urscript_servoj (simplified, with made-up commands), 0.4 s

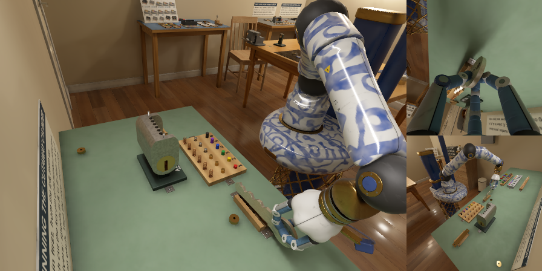R joints -22 51 39 81 -43 82 71, 443 291 80, 0 -39 -92, 100 0 0, 2, tips 0 -12 146, 5 6 144, -5 6 144. Torso joints 494. Base. Camera 767 443 514, -44 -69 -58, -87 49 7
servoj([-0.3799, 0.8837, 0.6796, 1.4164, -0.7491, 1.4283, 1.2320])
rq_move(251)
set_thumb([0.000, -0.012, 0.146])
set_index([0.005, 0.006, 0.144])
set_middle([-0.005, 0.006, 0.144])
set_torso([0.494])
set_base([0.000, 0.000, 0.0000])

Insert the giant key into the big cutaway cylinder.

servoj([-0.3212, 0.9254, 0.6634, 1.2754, -0.7906, 1.5152, 1.0877])
rq_move(202)
set_thumb([0.000, 0.016, 0.127])
set_index([-0.023, -0.012, 0.118])
set_middle([0.023, -0.014, 0.117])
set_base([0.000, 0.000, 0.0001])
